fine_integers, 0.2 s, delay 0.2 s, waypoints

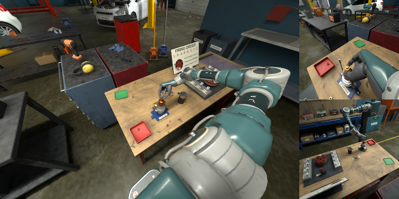R 412 -394 1039, -24 57 -79, 93 37 -1, 5, tips 16 32 124, 16 59 126, 7 45 63, -10 43 56, -22 41 51. Base. Head -38 50. Camera 113 -54 1550, 50 -39 -77, -62 -79 0
41184,-39432,103933,-14297,-21046,-4804,503,1597,3205,12419,1616,5935,12552,674,4480,6272,-982,4293,5565,-2174,4144,5054,0,0,0,-6636,8736

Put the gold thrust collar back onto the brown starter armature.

41183,-39423,103948,-14334,-21053,-4691,755,1596,3077,12428,1558,6163,12554,671,4480,6261,-995,4318,5555,-2116,4098,5083,6,-1,1,-6614,8733
